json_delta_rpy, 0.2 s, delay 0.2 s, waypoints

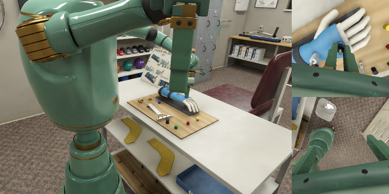R 397 -436 535, 0 0 -100, 0 -100 0, 110. L 453 438 117, 0 1 -100, 14 -99 -1, 14. Base. Camera 397 -725 620, -15 89 -42, 98 18 3

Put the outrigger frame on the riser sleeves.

{"right": {"position": {"x": -0.4, "y": -0.2, "z": -0.6}, "rotation": {"roll": 0.0, "pitch": 0.3, "yaw": 0.0}}, "left": {"position": {"x": -0.2, "y": 0.0, "z": 3.8}, "rotation": {"roll": 0.0, "pitch": -0.1, "yaw": 0.5}, "grip": 0.25}, "base": {"forward": 0.2, "left": -0.2, "turn_left": -0.1}}
